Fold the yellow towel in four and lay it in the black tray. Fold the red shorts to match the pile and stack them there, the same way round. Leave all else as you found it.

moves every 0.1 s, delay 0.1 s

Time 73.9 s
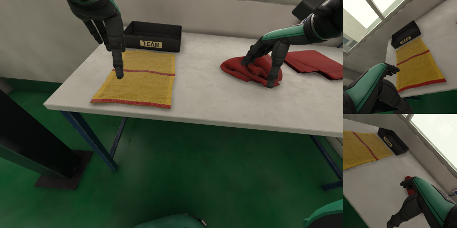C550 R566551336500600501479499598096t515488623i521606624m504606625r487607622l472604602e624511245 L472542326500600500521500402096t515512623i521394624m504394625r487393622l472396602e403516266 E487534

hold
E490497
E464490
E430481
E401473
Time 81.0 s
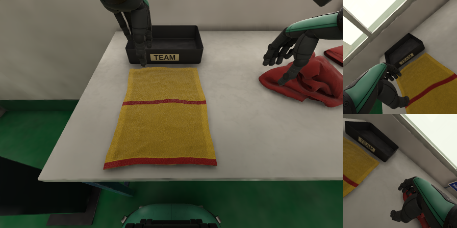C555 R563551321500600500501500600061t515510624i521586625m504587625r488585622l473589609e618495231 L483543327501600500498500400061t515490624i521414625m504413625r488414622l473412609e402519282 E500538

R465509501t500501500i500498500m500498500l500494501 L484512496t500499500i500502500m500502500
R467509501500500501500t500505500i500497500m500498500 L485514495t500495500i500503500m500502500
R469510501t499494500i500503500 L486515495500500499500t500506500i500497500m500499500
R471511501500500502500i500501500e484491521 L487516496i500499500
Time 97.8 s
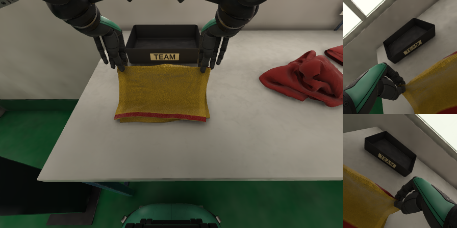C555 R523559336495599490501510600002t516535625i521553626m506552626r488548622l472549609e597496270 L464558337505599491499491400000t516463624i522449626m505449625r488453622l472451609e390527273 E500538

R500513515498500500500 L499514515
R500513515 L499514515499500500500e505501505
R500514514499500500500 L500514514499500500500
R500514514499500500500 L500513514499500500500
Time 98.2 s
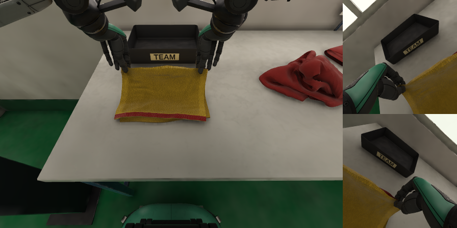C555 R523564342495599488501512599002t516535625i521553626m506552626r488548622l472549609e594498274 L464565343505599488499488401000t516463624i522449626m505449625r488453622l472451609e393529275 E500538

R500515514498500500500 L500514514499500500500
R500514514 L500515514498500500500
R501515514499500500500 L500515514
R501515514499500500500e497515509 L500515513499500500500
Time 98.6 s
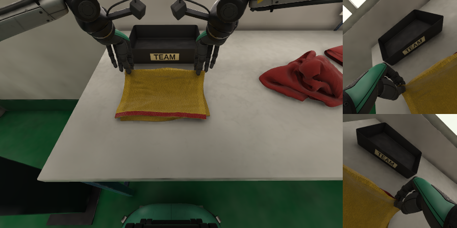C555 R523570348495599486501514599002t516535625i521553626m506552626r488548622l472549609e591501278 L464570349505599486499486401000t516463624i522449626m505449625r488453622l472451609e396531278 E500538

R501516513e498521511 L499515513
R500515512499500500500e499525510 L499515513499500500500e503501502
R500514511499500500500e499525509 L500515512e507505506
R500513510499500500500e499524508 L500512510499500501500
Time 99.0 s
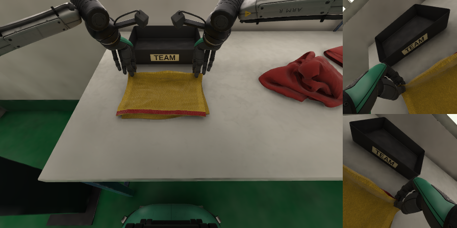C555 R523577354495599484501516599002t516535625i521553626m506552626r488548622l472549609e589509282 L464577354505599484499484401000t516463624i522449626m505449625r488453622l472451609e398533280 E500538

R500509508e500519505 L500509507
R500506505e499514504 L499506505
R500503502500500500500e500509502
hold
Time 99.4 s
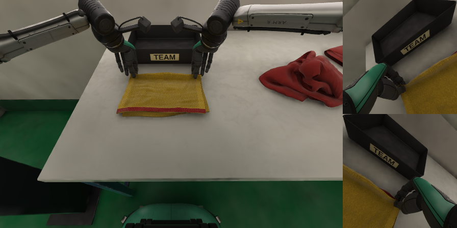C555 R523581357495598483501517599002t516535625i521553626m506551626r488548622l472549609e589517284 L464581358505598483499483402000t516463624i522449626m505449625r488453622l472451609e401534282 E500538

hold
L500499500
Rt504538481 Li497520490m500509495l500499501
Rt502526488i499489495m499499497r499507501l498507501 Lt502477490i498510496m499501498r499493501l498493502
Rt500502497i500510500m498515500r499521502l497517502 Lt500502498i499489500m499485500r499481501l498481502
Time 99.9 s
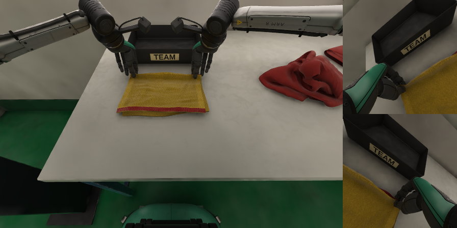C555 R523581357495598483501517599002t516535625i521553626m506551626r488548622l472549609e589518284 L464581358505598483499483401000t516463624i522449626m505449625r488453622l472451609e401534282 E500538

Rt499483499i500519499m498520500r499530501l500529500 Lt499521501i500476500m500480501r499471500l500474500
Rt499478500i500521499m499523500r500520499 Lt499525500i499476499m500476500
Rt499478501i500520499r501509498 Li499481499m500485500r501488499
Rt500491500i500510500m500508500r501505498l501506499 Lt500508499i500492499r501495499l502493499
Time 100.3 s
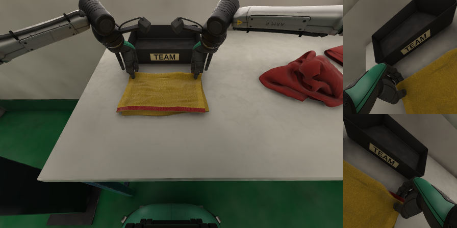C555 R523581357495598483501517599030t515524624i521569625m504570625r486574623l471574610e589518284 L464581358505598483499483401032t515477625i521429626m504430626r486427622l471427610e401534282 E500538

Rt500499500i500503500m500502500r501504499 Lt500501500i500498500
Li500501500
Lr500499500
hold
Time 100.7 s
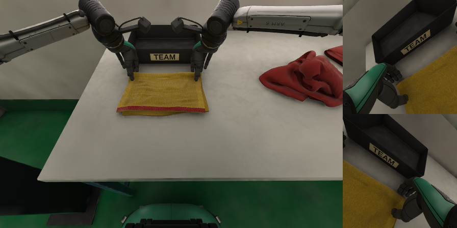C555 R523581357495598483501517599047t515516624i521578625m504578625r488578621l472580609e589518284 L464581358505598483499483401048t515485624i521422625m504422625r487422621l473420609e401534282 E500538

Lt500499500
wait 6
R500499500
R501497500 L500497500
R501494500 L500494500
R501489500501500500500 L499489501
R501486500 L498486501501500500500
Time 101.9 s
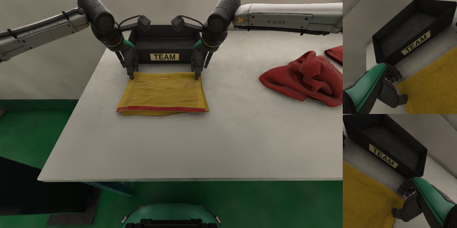C555 R523580357495598483501517599047t515516624i521578625m504578625r488578621l472580609e589517284 L464580358505598483499483401047t515484624i521422625m504422625r487422622l473420609e401534282 E500538

R502484500502500500500 L498484501502500500500
R502483500 L498483500
R503481500502500500500 L497482500502500500500
R503481500502500500500 L496481500
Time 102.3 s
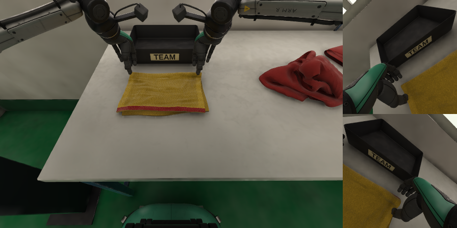C555 R524573358495599485501515599047t515516624i521578625m504578625r488578621l472580609e590514283 L463573358505599485499485401047t515484624i521422625m504422625r487422622l473420609e401532282 E500538

R504482499502500500500e506496495 L496481499502500500500
R503482497502500500500e506496495 L496482497503500500500
R504483496503500500500e508497494 L496482496503500500500
R504482495503500500500e508494493 L495483495503500500500
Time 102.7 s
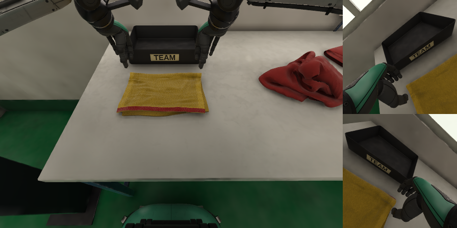C555 R525566357495599489501511599047t515516624i521578625m504578625r488578621l472580609e592512281 L462567358505599489499489401047t515484624i521422625m504422625r487422622l473420609e399530280 E500538

R505482495503500500500e509494492 L494482494503500500500
R505483494503500500500 L494483493502500500500
R505485493 L494484493502500500500
R505487494502500500500 L495486494502500500500
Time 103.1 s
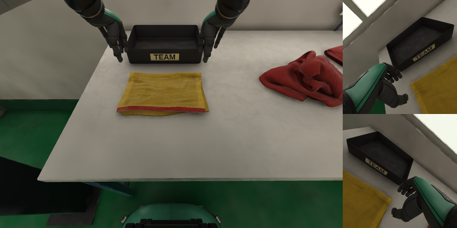C555 R527559355495600493501507600047t515516624i521578625m504578625r488578621l472580609e595510278 L459559356505600492499492400047t515484624i521422625m504422625r487422622l473420609e396528278 E500538

R504490495 L496490495502500500500
R503492497501500500500 L497493496
R501496498
hold
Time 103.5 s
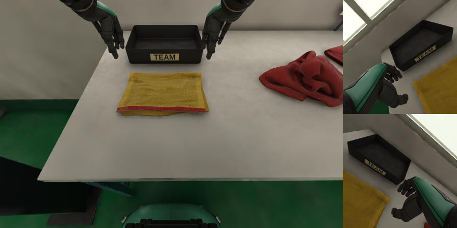C555 R529556354495600495501505600047t515516624i521578625m504578625r488578621l472580609e597508276 L458556354505600495499495400047t515484624i521422625m504422625r487422622l473420609e394527276 E500538

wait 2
E500509
E500532
E500562
E500585
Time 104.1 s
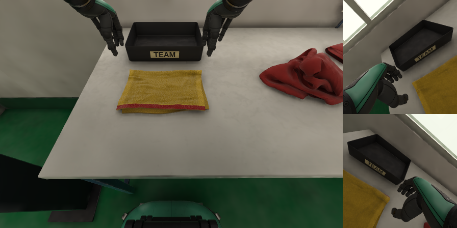C556 R529555354495600495501505600047t515516624i521578625m504578625r488578621l472580609e597507276 L458555355505600494499494400047t515484624i521422625m504422625r487422622l473420609e394526277 E500540

E500587
E500566
hold
hold
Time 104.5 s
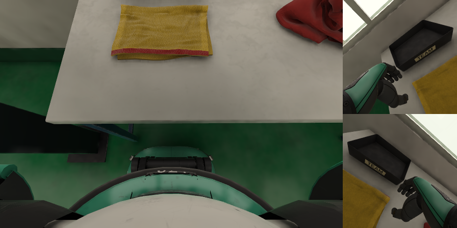C575 R529550360495600495501505600047t515516624i521578625m504578625r488578621l472580609e598503282 L458550360505600494499494400047t515484624i521422625m504422625r487422622l473420609e394521282 E500559

hold
hold
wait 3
E500488
E500463
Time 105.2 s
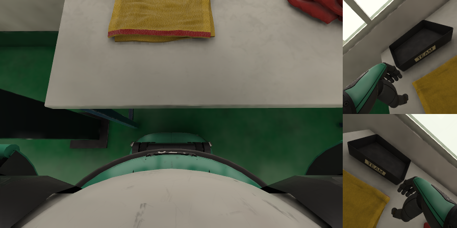C579 R529550361495600495501505600047t515516624i521578625m504578625r488578621l472580609e598502283 L458550361505600494499494400047t515484624i521422625m504422625r487422622l473420609e394521283 E500562

E500434
E500419
E500427
hold
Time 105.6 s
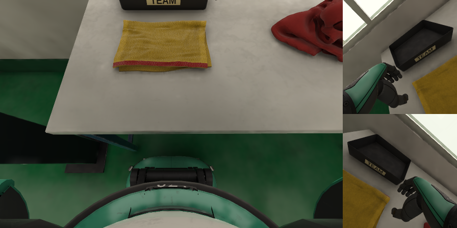C567 R529552357495600495501505600047t515516624i521578625m504578625r488578621l472580609e597504279 L458552358505600494499494400047t515484624i521422625m504422625r487422622l473420609e394523279 E500550

hold
hold
hold
hold
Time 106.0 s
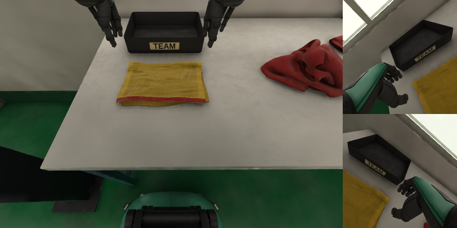C558 R529555354495600495501505600047t515516624i521578625m504578625r488578621l472580609e597507277 L458555355505600494499494400047t515484624i521422625m504422625r487422622l473420609e394526277 E500541

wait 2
B501500500
B507499500
L500499500 B515499500
B523498500
